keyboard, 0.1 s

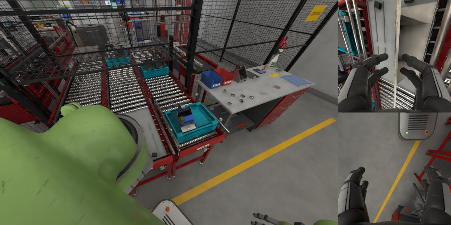R 435 688 -44, 0 100 0, -73 0 68, 126, tips 18 -74 147, 18 74 147, -18 74 147, -18 -74 147. L -414 656 484, 46 87 18, -81 49 -33, 29, tips 18 23 147, 18 -22 146, -18 -22 147, -18 22 146. Base. Head 43 46. Camera 887, 0 72 70, 100 0 0

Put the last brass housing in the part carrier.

L> x5 thumb 0 -2 0 index 0 2 0 middle 0 3 0 ring 0 -2 0
